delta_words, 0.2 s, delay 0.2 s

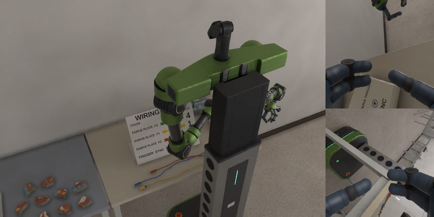R 672 1495 1593, -23 51 -83, 38 -74 -56, 22, tips 0 -20 129, 12 19 130, -12 19 131. L 394 1364 1514, 53 58 62, 26 58 -77, 23, tips 0 21 130, 12 -19 131, -12 -19 131. Base. Camera 1487, -2 65 76, 100 3 0

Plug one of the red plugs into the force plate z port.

R right 0 close 1t500501500i500500500m500500500 L right 67 down 71 near 68 tipnear 9 cw 9 tipleft 1 close 1t500500500i500500500m500499500 B500500500
